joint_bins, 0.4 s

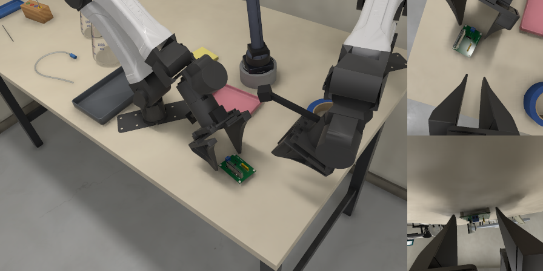R joints 39 -32 162 6 98 7, 263 -159 14, 63 33 -71, -47 88 -1, 68. L joints 39 41 64 76 64 83, 332 -61 94, -27 -33 -90, -70 71 -5, 26. Camera 798 -251 678, -68 6 -73, 21 97 -11

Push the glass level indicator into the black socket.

129 109 105 172 128 128 231 128 128 128 128 128 128 88
